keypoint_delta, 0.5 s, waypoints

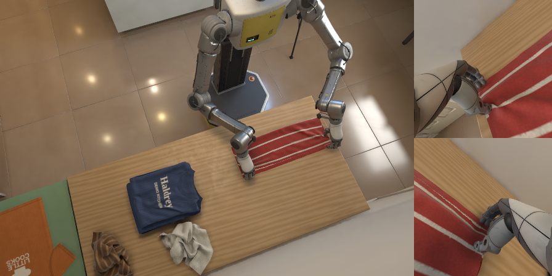R 224 1640 391, 0 100 0, 40 0 -92, 50, tips 13 18 134, 24 84 136, 7 84 135, -11 84 131. L 692 1641 560, 0 100 0, -27 0 96, 50, tips 13 -18 134, 25 -84 135, 6 -84 136, -12 -84 131. Base. Camera 2459, 0 94 33, 100 0 0

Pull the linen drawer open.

R502467496498500503501499495t500500500i500500500m500501500r500500500 L501467495502500496499500505t500500500i500500500m500500500r500500500 B500500500
